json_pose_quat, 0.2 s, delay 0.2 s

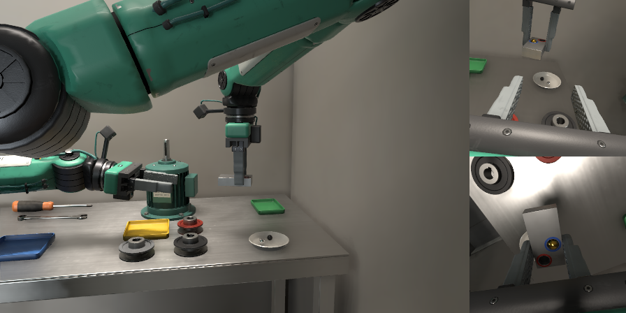R 470 -537 139, -1 -1 -100, 95 -30 -1, 36. L 470 -383 132, -17 -98 -13, -99 17 0, 62. Camera -313 -396 327, 97 -16 -18, -16 -99 0
{"right": {"position": [0.470, -0.537, 0.139], "rotation": [0.000, -0.806, -0.592, 0.004], "gripper": 0.036}, "left": {"position": [0.470, -0.383, 0.132], "rotation": [0.506, 0.484, -0.574, 0.424], "gripper": 0.062}}

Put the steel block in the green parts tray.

{"right": {"position": [0.517, -0.568, 0.135], "rotation": [0.000, -0.885, -0.466, 0.003], "gripper": 0.000}, "left": {"position": [0.471, -0.381, 0.132], "rotation": [0.507, 0.484, -0.574, 0.424]}}
